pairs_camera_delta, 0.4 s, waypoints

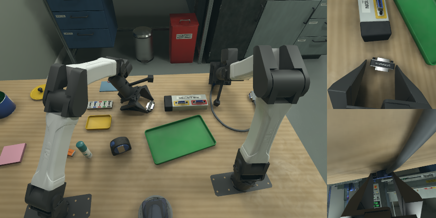R 262 -131 898, 3 -19 98, -100 -5 2, 49. L -65 -18 808, 52 64 56, -26 75 -61, 75. Camera 639, 0 -62 -79

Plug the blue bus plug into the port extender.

R: position x=+0 y=-1 z=+0 rotation rx=+0.3 ry=+0.0 rz=+0.0 grip=-4 | L: position x=+0 y=+0 z=+0 rotation rx=-0.1 ry=+0.0 rz=+0.0
